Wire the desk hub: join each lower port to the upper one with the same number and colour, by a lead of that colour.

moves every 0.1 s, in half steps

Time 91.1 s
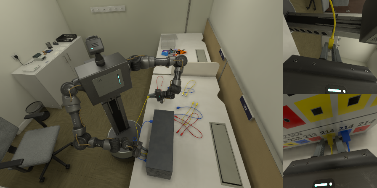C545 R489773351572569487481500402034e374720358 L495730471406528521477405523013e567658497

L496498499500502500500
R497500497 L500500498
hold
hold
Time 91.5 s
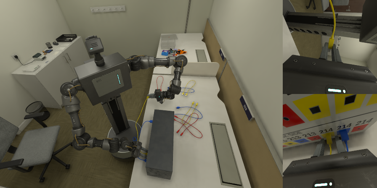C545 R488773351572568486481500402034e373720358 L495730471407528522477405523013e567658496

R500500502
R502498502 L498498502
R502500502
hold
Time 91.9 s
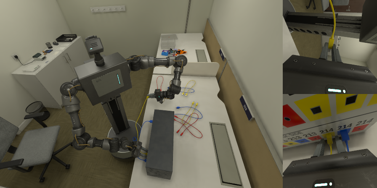C545 R488773351572568486481500402034e374720359 L495730471407528522477405523013e567658497

R494496501500500500495 L500498498
R479480504 L499492487
R460458508 L497484475
R440434512 L494476460502500498500
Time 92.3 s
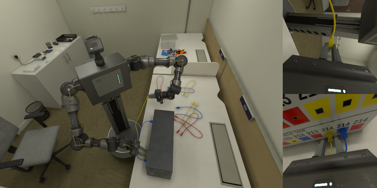C545 R483768352572568486481500402029e370719357 L495728468407528522477405523013e567658496

R428416511 L495468448505500497500
R421404514 L495462438505502497500
R427398515500496498500 L494458431507502497500
R441402518497482493500 L493458429507502497500
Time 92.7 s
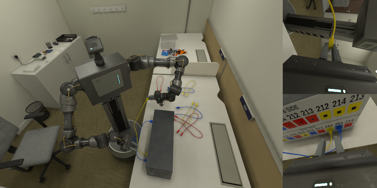C545 R469750355573567487482500402029e357714351 L494721456408529525475405519013e568656489

R463406521494468489500 L491458425509504498500
R493416531493452484500 L491460425509504498500
R519416537490442481500 L492460423511504498500
R530412543488438481500 L492462423511504498500
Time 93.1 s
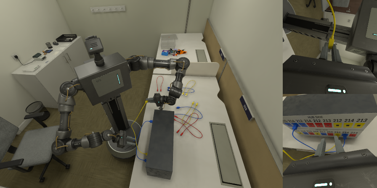C545 R468733361580559507513495401029e352705344 L492714441409529529474405514013e568654478

R527404547487438483500 L490464422511504498500
R520400549487440485500 L488466422511504498500
R510396549486440487500 L486470421513504497500
R503392552488442491500 L484474419515506499500
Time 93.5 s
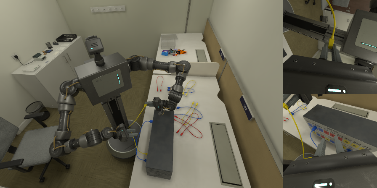C545 R472717369579554531545485412029e358695336 L490708428410529534473404508013e566652463

R495390552489444494500 L484480421515506499500
R490394555493444496500 L482484423512506501500
R493408562494444499500 L481488426512506501500
R507448563498454502500 L481494435510504500500
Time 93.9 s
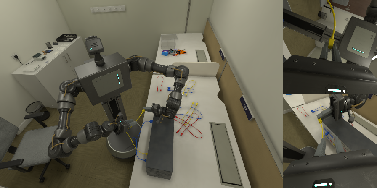C545 R470695381562554556575478438029e369679329 L487704411412525541473404500013e559651445

R522490562500468502500 L485498446508504500500
R530518551 L490500459
R529524539 L492500470502502500500
R516516520 L495500485502500500500
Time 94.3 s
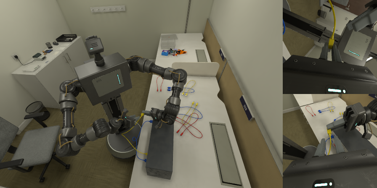C545 R476698390556554563581479446029e380679330 L485704404413523543473404497013e553650434

R507506508500500500500
hold
hold
hold
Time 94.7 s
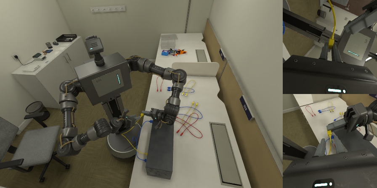C545 R476698390556554563581479446029e381679330 L485704403413523543473404497013e553650433

R512512513
R521524525500502500500
R529532537
R531530537
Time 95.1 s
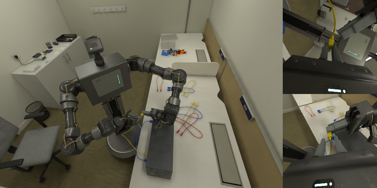C545 R480703395556554562581479445029e385682332 L485704403413523543473404497013e553650433

R528528532
R523522525
R513514515
hold
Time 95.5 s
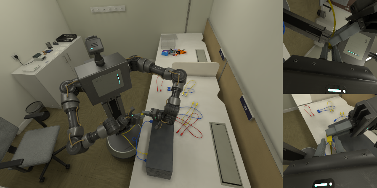C545 R484707399556555562581479445029e390686335 L485704403413523543473404497013e553650433

R500500500
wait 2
R500500500500502500471
hold
R500500500500500500500
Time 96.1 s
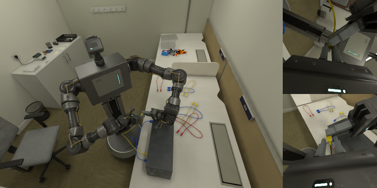C545 R484707399557555562581479445019e390686336 L485704403413523543473404497013e553650433

hold
hold
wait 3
L500500502500500500513
hold
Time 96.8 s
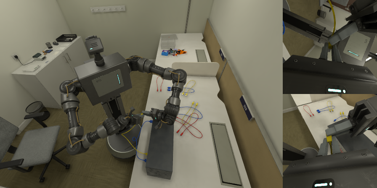C545 R484707399556555562581479445015e390686336 L485704403413523543473404497013e553650433

hold
hold
hold
hold
L511496494
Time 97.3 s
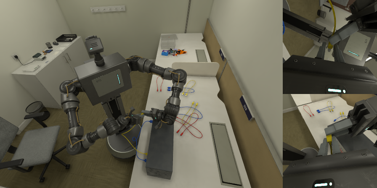C545 R484707399556555562581479445015e390686335 L485704404413523543473404497026e553650433

L532490482
L554490477499492494500
L567498482497476483500
R497504493500504502500 L571512503497460475500
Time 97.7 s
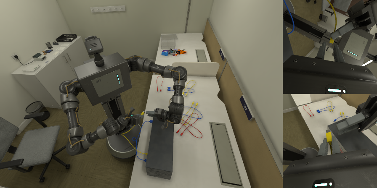C545 R484707398557554562581479445015e390686335 L495703400411529534467406495026e553645434

R497512485499510504500 L571526531500448469500
R494522470501518506500 L568538555505444468500
R489530455503526507500 L566542567511444468500
R482536439504534509500 L559544570517446469500
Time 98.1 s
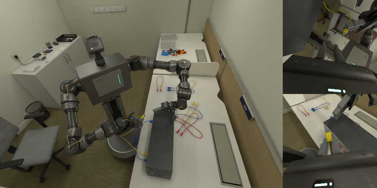C545 R483710394561556556575482437015e385688335 L507710409411545507454413479026e566652466

R476542430504542511500 L556544573523448470500
R475542425503546513500 L558544576526450473500
R477542428505546515500 L563546581528450473500
R475540425505544515500 L565546581531450472500
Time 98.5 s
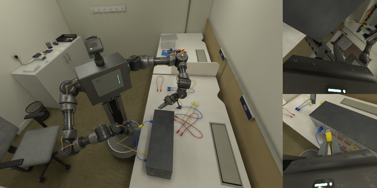C545 R478719378570561537552491415015e374691335 L520719425425564485452431446026e568652493

R471538422505544515500 L563546581532452472500
R468538420503546513500 L561546578533452470500
R468538420504546511500 L561546578535452471500
R468538420504544511500 L565546579533454468500
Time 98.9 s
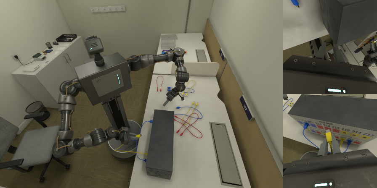C545 R472727363573567517526497403015e365693335 L532728440445581480463455419026e565651511

R468538420504546509500 L567546580534454466500
R470540420503546507500 L567548578533456462500
R473540423503546505500 L568548576533458460500
R484540431502542502500 L568548574530460455500
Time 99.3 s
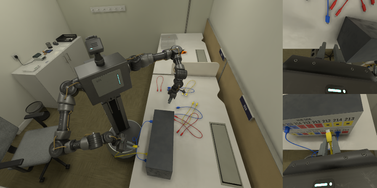C545 R466734348572570497496500400015e357695337 L545737455472595486482481404026e562650521

R501540449502536500500 L571550570527460450500
R521542470500524500500 L570556564523464448500
R534542485 L572562558518468443500
R541542490 L562570546513476448500e510516473
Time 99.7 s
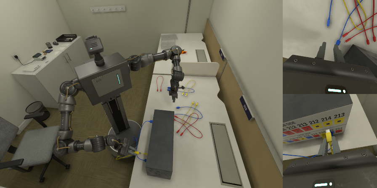C545 R469741342570570487482500402015e358701340 L557747466504600497500497400026e561651522

R542542493 L550578527509484457500
R539538492 L536576512504492472500
R534532495 L523570505
R523522497 L514550503
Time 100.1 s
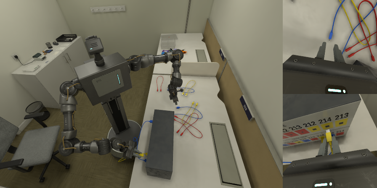C545 R478750341570570487482500402015e365704343 L565762470524597502507500400026e563656516

L506524501500502498500
R502502500
L498498498
hold
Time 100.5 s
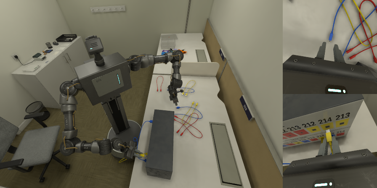C545 R478750341571570487482500402015e366705343 L565764470525597502506500400026e563657515

hold
hold
hold
R509502498500502500500
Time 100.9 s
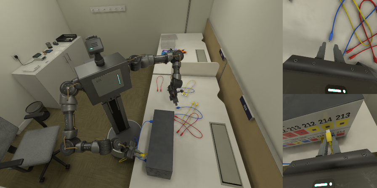C545 R479750341570570487482500402015e366705343 L565764470525597502506500400026e563657515

R519504496
R528504496
R529502496
R529500496
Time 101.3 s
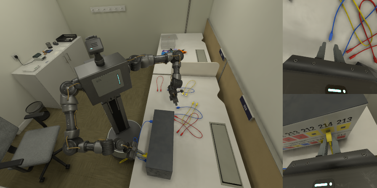C545 R483751340570570487481500402015e370705344 L565764470525597502506500400026e563657515

R529498496
R528498494
R526498495
hold
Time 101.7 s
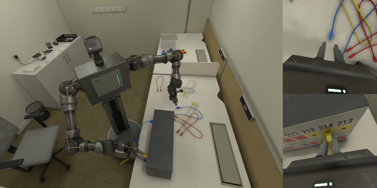C545 R484751340569571487482500402015e373705344 L565764470526597502506500400026e563657515

R526500495 L506504501
R528500496
hold
R528500496
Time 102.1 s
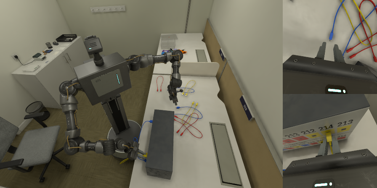C545 R484751339569571487482500402015e374705344 L565763470526597502506500400026e563657515

R526500495 L505506497
R526500495
hold
hold
R502502500500500498519
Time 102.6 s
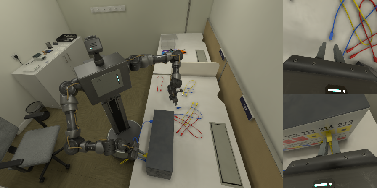C545 R485751339569571487482500402015e374705344 L565764470526597502506500400026e563657515

R500500500499500496500
hold
L500498498
R494498501
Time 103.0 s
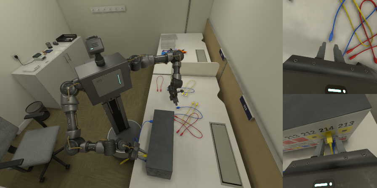C545 R486751339570570487482500402034e373705344 L566764470525597502507500400026e563657515

R494498499
hold
hold
R502500502
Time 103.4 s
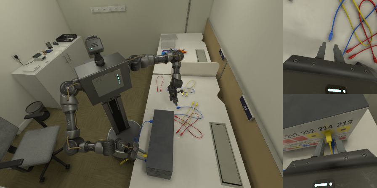C545 R485751339570570487482500402034e372705344 L565764470525597502506500400026e563657515

hold
R502500502 L498500502
hold
R498496500 L502504502
